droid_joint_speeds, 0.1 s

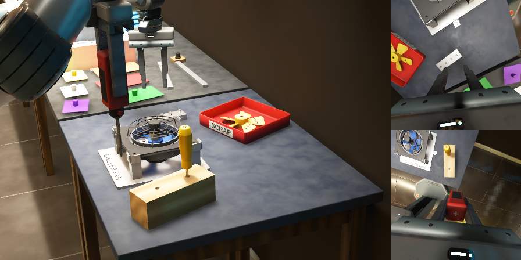R joints 150 63 -111 126 -50 102 -127, 367 -332 357, 1 0 -100, 17 -99 0, 42. L joints 85 44 -77 101 88 -100 -55, 614 256 119, 0 0 -100, -93 36 0, 50. Torso joints 605. Base. Camera 135 -1433 777, 30 85 -42, 94 -35 -3

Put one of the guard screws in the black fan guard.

[0.00, 0.00, 0.00, 0.00, 0.00, 0.00, 0.00, 0.75, -0.01, -0.03, 0.00, -0.04, -0.02, 0.01, 0.33, 0.82, 0.000, 0.000, 0.000, 0.00]
